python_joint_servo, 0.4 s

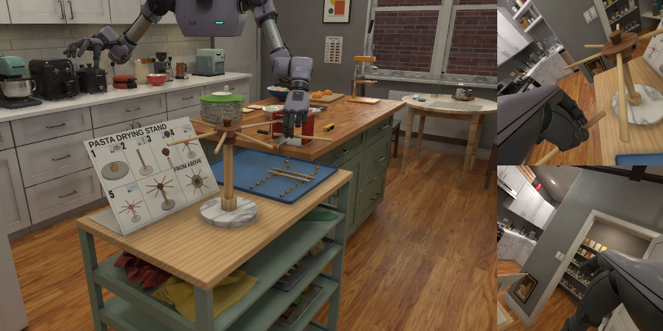R joints -22 48 135 -7 -40 60, 470 -346 450, 62 9 -78, 79 -9 61, 96, tips 15 -12 123, 26 105 124, 5 106 125, -16 106 122, -40 102 103. L joints 20 23 86 27 -68 -3, 587 419 256, 2 -3 -100, -100 3 -2, 4, tips 15 -36 124, 21 -56 125, 5 -55 125, -12 -43 56, -28 -40 51. Torso joints 759. Base. Camera 1816 537 592, -92 -19 -34, -20 98 0
right.servo_j([-0.381, 0.830, 2.358, -0.121, -0.692, 1.044])
right.gripper.move(0.096)
right.move_thumb(0.015, -0.012, 0.123)
right.move_index(0.026, 0.105, 0.124)
right.move_middle(0.005, 0.106, 0.125)
right.move_ring(-0.016, 0.106, 0.122)
right.move_little(-0.040, 0.102, 0.103)
left.servo_j([0.349, 0.408, 1.494, 0.466, -1.190, -0.051])
left.gripper.move(0.004)
left.move_thumb(0.015, -0.036, 0.124)
left.move_index(0.021, -0.056, 0.125)
left.move_middle(0.005, -0.055, 0.125)
left.move_ring(-0.012, -0.043, 0.056)
left.move_little(-0.028, -0.040, 0.051)
torso.move(0.759)
base.move(0.000, 0.000, 0.000)

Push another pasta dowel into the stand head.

right.servo_j([-0.382, 0.834, 2.358, -0.119, -0.691, 1.048])
left.servo_j([0.627, 0.194, 1.270, 0.173, -1.250, 0.004])
left.gripper.move(0.000)
left.move_thumb(0.017, -0.052, 0.118)
left.move_index(0.020, -0.046, 0.122)
left.move_middle(0.005, -0.048, 0.121)
left.move_little(-0.027, -0.040, 0.051)
